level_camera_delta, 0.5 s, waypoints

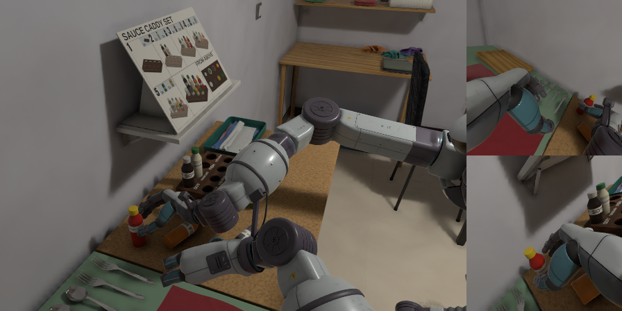R -257 685 733, -83 52 -18, -22 0 98, 63, tips 22 16 153, 30 99 155, 6 100 155. L -92 588 512, -35 70 62, 87 0 49, 61, tips 21 -17 153, 30 -99 155, 5 -99 154. Base. Camera 768, 0 53 85, 100 0 0

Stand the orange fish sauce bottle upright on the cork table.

R628451557501490500501t500500500i500500500m500500500 L494503509478518502499t500500500i500500500m500500500 B500500500
